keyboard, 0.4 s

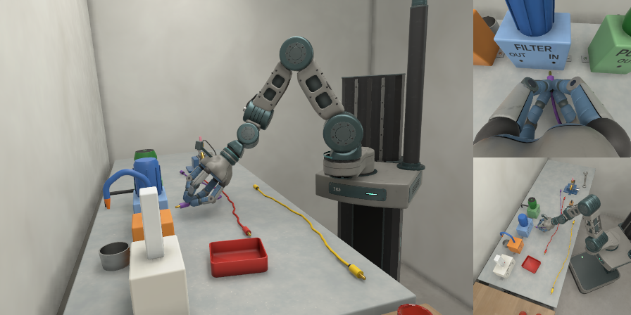R -159 334 994, -71 65 -25, 20 54 82, 5, tips 0 -9 158, 10 0 159, 0 15 156, -16 0 155. Base. Camera 391, -1 21 98, 100 6 0

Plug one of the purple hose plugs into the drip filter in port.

> a14 f1 e3 j1 x5
